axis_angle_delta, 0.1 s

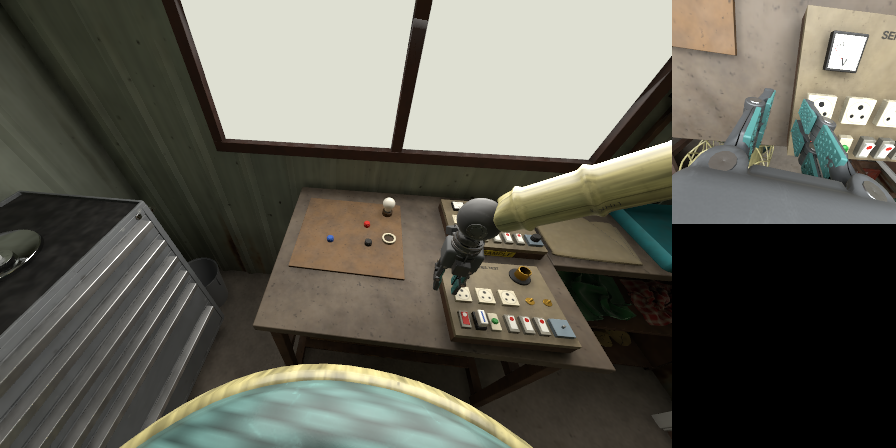R 544 -217 106, 0 -1 -100, -13 -99 1, 34. Base. Camera 131 13 691, 70 12 -71, 17 -99 0

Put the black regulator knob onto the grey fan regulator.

position: 4.1 5.0 -1.1; rotation: 0.09 -0.06 -0.99 6.8; gripper: 4.0
